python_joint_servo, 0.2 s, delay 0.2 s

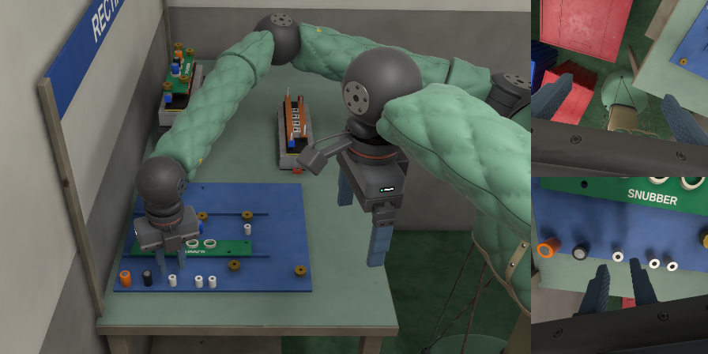R joints 104 27 -105 87 -78 82 -43, 860 -59 67, -1 0 -100, -98 -18 1, 26. L joints 135 50 -104 114 -56 97 -117, 606 210 368, 0 0 -100, 0 -100 0, 110. Torso joints 507. Base. Camera 853 729 876, -17 -77 -61, -98 21 2
right.servo_j([1.810, 0.477, -1.834, 1.527, -1.354, 1.431, -0.749])
right.gripper.move(0.026)
left.servo_j([2.357, 0.871, -1.820, 1.994, -0.979, 1.701, -2.042])
left.gripper.move(0.110)
torso.move(0.507)
base.move(0.000, 0.000, 0.000)

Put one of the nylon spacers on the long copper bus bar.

right.servo_j([1.807, 0.482, -1.837, 1.532, -1.367, 1.419, -0.748])
left.servo_j([2.356, 0.871, -1.820, 1.993, -0.979, 1.701, -2.043])
